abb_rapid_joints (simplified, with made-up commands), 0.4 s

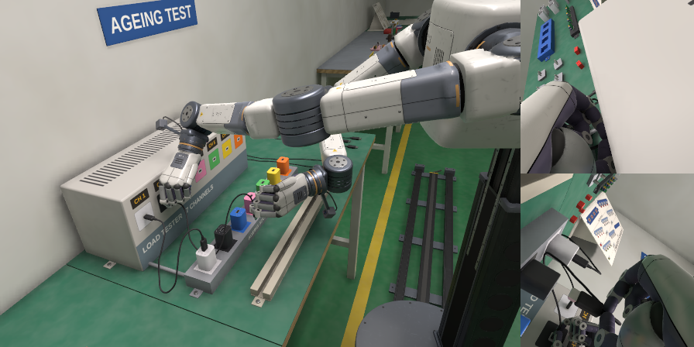R joints 52 10 -100 98 -38 -66 11, 524 128 149, 98 -15 -11, 15 99 0, 0, tips 17 38 106, 19 52 108, 6 45 63, -10 42 56, -22 42 51. L joints 78 -3 -95 33 49 -91 119, 716 113 128, 10 2 -99, -25 -97 -4, 0, tips 15 -39 107, 19 -53 109, 6 -45 64, -10 -43 57, -21 -41 52. Torso joints 755. Base. Camera 373 802 608, 15 -86 -49, -99 -14 -7
T_ROB_R: MoveAbsJ [52.5,9.8,-100.3,98.4,-37.6,-66.1,11.2], v10, fine, tool0;
T_ROB_R: g_MoveTo 0.0;
T_ROB_R: Set_thumb [17.4,38.4,105.9];
T_ROB_R: Set_index [19.1,51.8,107.9];
T_ROB_R: Set_middle [6.4,44.7,62.9];
T_ROB_R: Set_ring [-9.9,42.2,56.2];
T_ROB_R: Set_little [-22.1,41.8,50.6];
T_ROB_L: MoveAbsJ [77.8,-3.3,-94.5,33.4,48.7,-91.1,118.8], v10, fine, tool0;
T_ROB_L: g_MoveTo 0.0;
T_ROB_L: Set_thumb [14.9,-39.2,106.8];
T_ROB_L: Set_index [18.8,-52.8,108.8];
T_ROB_L: Set_middle [6.4,-44.5,64.0];
T_ROB_L: Set_ring [-10.0,-42.5,57.0];
T_ROB_L: Set_little [-21.4,-41.2,51.8];
Set_torso [755.0];
Set_base [0.0,0.0,0.0];

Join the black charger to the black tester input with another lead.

T_ROB_R: MoveAbsJ [52.5,9.7,-100.3,98.2,-37.8,-66.1,11.2], v20, fine, tool0;
T_ROB_R: g_MoveTo 0.2;
T_ROB_R: Set_thumb [21.0,60.2,90.6];
T_ROB_R: Set_index [24.2,31.5,91.2];
T_ROB_R: Set_middle [6.3,44.8,62.9];
T_ROB_R: Set_ring [-9.9,42.3,56.2];
T_ROB_R: Set_little [-21.5,41.0,51.1];
T_ROB_L: MoveAbsJ [78.0,-0.7,-94.3,38.5,48.3,-92.1,120.4], v60, fine, tool0;
T_ROB_L: Set_thumb [17.0,-33.1,105.9];
T_ROB_L: Set_index [17.8,-60.9,107.0];
T_ROB_L: Set_middle [6.4,-42.3,70.2];
T_ROB_L: Set_ring [-10.0,-40.8,65.1];
T_ROB_L: Set_little [-20.3,-39.0,58.8];
Set_base [0.0,-0.1,-0.1];
